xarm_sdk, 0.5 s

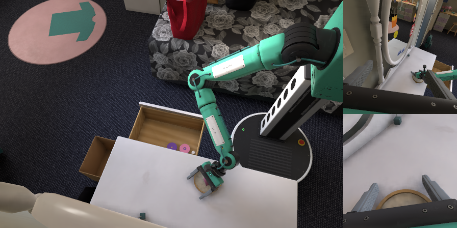R 517 -474 781, 57 -54 -62, -69 -73 0, 91. L 521 -1 1347, 41 -81 -41, -90 -43 -6, 110. Camera 717 -491 1828, -45 -16 -88, -27 96 -4
right.set_servo_cartesian([516.8, -473.8, 781.4, -179.6, -51.8, -43.8])
right.set_gripper_position(703)
left.set_servo_cartesian([520.7, -1.2, 1347.2, -172.2, -65.7, -71.6])
left.set_gripper_position(850)

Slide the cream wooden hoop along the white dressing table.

right.set_servo_cartesian([517.5, -473.8, 770.2, -179.6, -51.8, -43.8])
left.set_servo_cartesian([520.6, -1.0, 1347.3, -172.1, -65.8, -71.7])
